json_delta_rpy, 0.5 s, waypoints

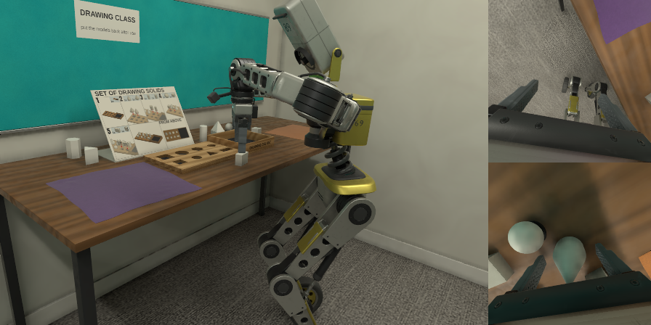R 235 -729 28, 0 0 -100, -88 -48 0, 91. L 342 215 186, 0 0 -100, 0 -100 0, 110. Base. Camera 444 1176 437, -12 -95 -31, -99 10 5

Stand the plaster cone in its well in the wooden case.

{"right": {"position": {"x": 0.2, "y": 0.0, "z": 2.3}, "grip": 0.41}, "left": {"position": {"x": 0.0, "y": -0.1, "z": -0.1}}, "base": {"forward": -0.2, "left": 0.0, "turn_left": 0.0}}
